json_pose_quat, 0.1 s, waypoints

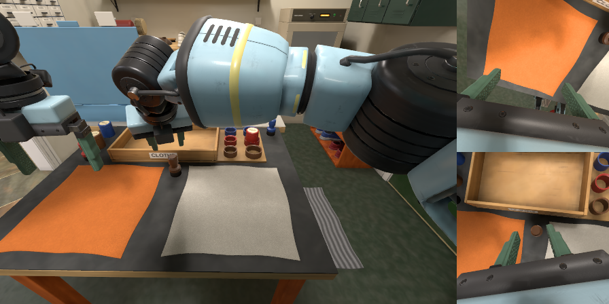R 636 102 929, 48 11 -87, 23 -97 1, 49. L 541 272 953, 0 0 -100, 0 -100 0, 110. Base. Camera 244 -8 1178, 81 -7 -59, -9 -100 0
{"right": {"position": [0.636, 0.102, 0.929], "rotation": [0.027, -0.960, -0.115, -0.255], "gripper": 0.049}, "left": {"position": [0.541, 0.272, 0.953], "rotation": [0.000, 1.000, 0.001, 0.000], "gripper": 0.110}, "base": [0.000, 0.000, 0.000]}

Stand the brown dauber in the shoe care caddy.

{"right": {"position": [0.648, 0.101, 0.873], "rotation": [0.029, -0.961, -0.116, -0.249]}}
